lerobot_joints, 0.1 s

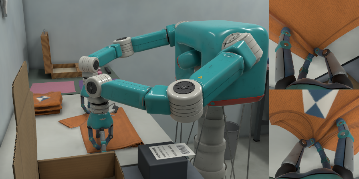R joints 76 26 -71 68 78 -83 52, 537 -92 14, 0 1 -100, 100 7 0, 0, tips 0 -4 123, 76 0 121, 0 9 123, -76 0 122. L joints 59 45 -53 85 -111 92 -130, 519 250 15, 1 1 -100, -100 -6 -1, 0, tips 0 7 124, 80 0 120, 0 -6 124, -76 0 122. Torso joints 385. Base. Camera 574 1163 484, -18 -94 -28, -98 18 0
{"right_j1.pos": 76.0, "right_j2.pos": 25.6, "right_j3.pos": -71.0, "right_j4.pos": 67.7, "right_j5.pos": 78.4, "right_j6.pos": -83.4, "right_j7.pos": 51.8, "right_grip.pos": 0, "right_thumb_x.pos": 0.0, "right_thumb_y.pos": -4.0, "right_thumb_z.pos": 123.4, "right_index_x.pos": 75.7, "right_index_y.pos": 0.0, "right_index_z.pos": 121.5, "right_middle_x.pos": 0.0, "right_middle_y.pos": 9.5, "right_middle_z.pos": 123.4, "right_ring_x.pos": -76.1, "right_ring_y.pos": 0.0, "right_ring_z.pos": 121.8, "left_j1.pos": 58.6, "left_j2.pos": 44.6, "left_j3.pos": -52.7, "left_j4.pos": 85.1, "left_j5.pos": -110.7, "left_j6.pos": 92.5, "left_j7.pos": -130.3, "left_grip.pos": 0, "left_thumb_x.pos": 0.0, "left_thumb_y.pos": 7.2, "left_thumb_z.pos": 124.3, "left_index_x.pos": 80.1, "left_index_y.pos": 0.0, "left_index_z.pos": 120.1, "left_middle_x.pos": 0.0, "left_middle_y.pos": -6.5, "left_middle_z.pos": 123.8, "left_ring_x.pos": -75.6, "left_ring_y.pos": 0.0, "left_ring_z.pos": 121.7, "t1.pos": 385.0, "forward.pos": 0.0, "left.pos": 0.0, "turn_left.pos": 0.0}

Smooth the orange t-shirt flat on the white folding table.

{"right_j1.pos": 75.9, "right_j2.pos": 25.4, "right_j3.pos": -71.1, "right_j4.pos": 67.3, "right_j5.pos": 78.4, "right_j6.pos": -83.3, "right_j7.pos": 51.6, "right_grip.pos": 0, "right_thumb_x.pos": 0.0, "right_thumb_y.pos": 23.8, "right_thumb_z.pos": 99.6, "right_index_x.pos": 75.7, "right_index_y.pos": 0.0, "right_index_z.pos": 121.4, "right_middle_x.pos": 0.0, "right_middle_y.pos": -28.8, "right_middle_z.pos": 87.9, "right_ring_x.pos": -75.5, "right_ring_y.pos": 0.0, "right_ring_z.pos": 122.1, "left_j1.pos": 58.4, "left_j2.pos": 44.5, "left_j3.pos": -52.9, "left_j4.pos": 84.7, "left_j5.pos": -110.8, "left_j6.pos": 92.3, "left_j7.pos": -130.5, "left_grip.pos": 0, "left_thumb_x.pos": 0.0, "left_thumb_y.pos": -23.4, "left_thumb_z.pos": 99.4, "left_index_x.pos": 75.1, "left_index_y.pos": 0.0, "left_index_z.pos": 121.8, "left_middle_x.pos": 0.0, "left_middle_y.pos": 33.2, "left_middle_z.pos": 85.2, "left_ring_x.pos": -75.2, "left_ring_y.pos": 0.0, "left_ring_z.pos": 121.9, "t1.pos": 384.7, "forward.pos": 0.0, "left.pos": 0.0, "turn_left.pos": 0.0}
